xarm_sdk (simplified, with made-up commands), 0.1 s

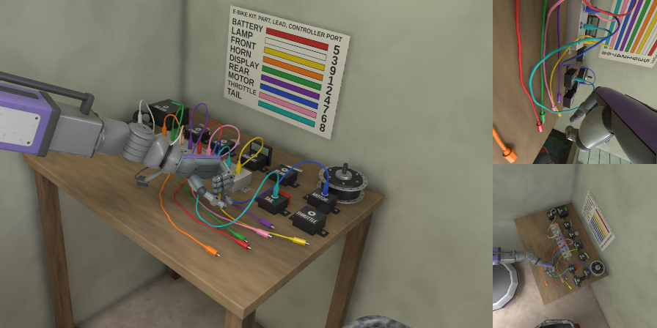R 687 -204 87, 12 -85 -51, 99 15 -1, 0, tips 15 37 122, 17 59 122, 6 36 87, -8 31 78, -18 32 71. Base. Camera 103 -859 663, 61 63 -48, 75 -66 9
arm.set_servo_cartesian([686.5, -204.1, 87.4, -178.5, 59.2, 99.9])
arm.set_gripper_position(0)
arm.move_thumb(15.4, 36.9, 121.6)
arm.move_index(16.6, 58.6, 121.6)
arm.move_middle(6.0, 36.4, 86.8)
arm.move_ring(-8.4, 31.4, 78.4)
arm.move_little(-18.3, 31.7, 70.7)
base.move(0.0, 0.0, 0.0)

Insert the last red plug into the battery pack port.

arm.set_servo_cartesian([684.2, -215.7, 55.8, -177.5, 60.0, 101.0])
arm.move_thumb(15.5, 36.8, 121.7)
arm.move_index(16.6, 58.6, 122.1)
arm.move_middle(6.0, 35.8, 86.6)
arm.move_ring(-9.3, 31.6, 78.0)
arm.move_little(-17.9, 32.0, 71.2)
